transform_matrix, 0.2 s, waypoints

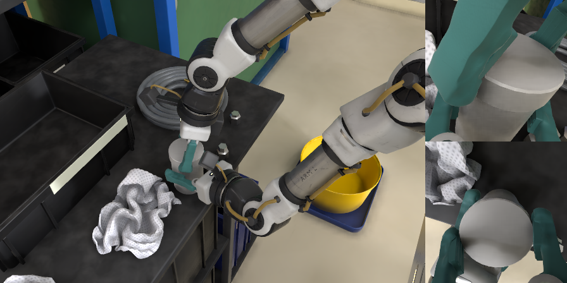R 549 -29 103, 21 13 -97, 54 -84 1, 64. L 552 -30 57, 96 -22 -17, -22 -97 0, 61. Camera 262 361 640, 35 -59 -73, -86 -50 -1
right matrix: 0.813 0.542 0.211 0.549 0.527 -0.840 0.128 -0.029 0.247 0.008 -0.969 0.103; gripper: 0.064
left matrix: 0.165 -0.223 0.961 0.552 -0.042 -0.975 -0.219 -0.030 0.985 -0.004 -0.170 0.057; gripper: 0.061

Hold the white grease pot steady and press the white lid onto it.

right matrix: 0.815 0.542 0.202 0.549 0.527 -0.840 0.130 -0.030 0.240 0.000 -0.971 0.102; gripper: 0.072
left matrix: 0.168 -0.223 0.960 0.553 -0.034 -0.975 -0.220 -0.030 0.985 0.004 -0.171 0.056; gripper: 0.072
